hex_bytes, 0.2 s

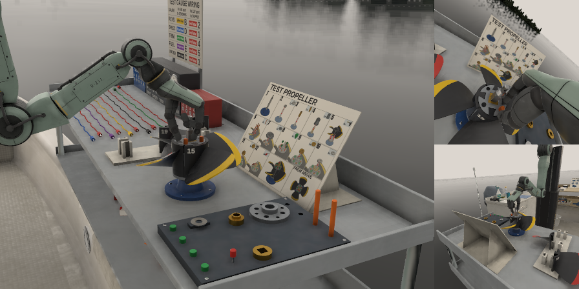R -79 403 1235, 1 100 1, 98 -1 20, 11, tips 20 34 148, 21 78 150, 8 52 88, -13 49 79. Base. Camera 1466, 0 33 94, 100 -1 0

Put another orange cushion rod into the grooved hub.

801803704800800800E65800800800800800800800800800800800800800800800
